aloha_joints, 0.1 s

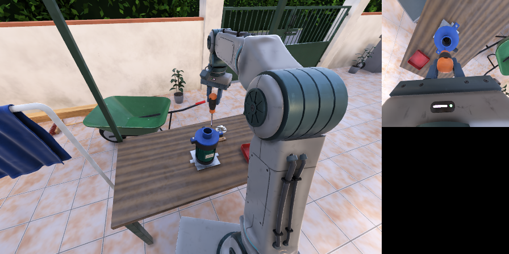R joints -19 16 -5 78 0 85 39, 543 124 429, 3 -1 -100, 42 91 0, 32. Torso joints 472. Base. Head 7 42. Camera 7 160 750, 73 9 -67, 12 -99 0
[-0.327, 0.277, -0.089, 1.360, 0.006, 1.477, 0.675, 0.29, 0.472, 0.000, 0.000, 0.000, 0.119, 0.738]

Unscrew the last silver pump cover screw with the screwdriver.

[-0.354, 0.282, -0.167, 1.363, 0.028, 1.462, 1.140, 0.20, 0.472, 0.000, 0.000, 0.000, 0.116, 0.738]
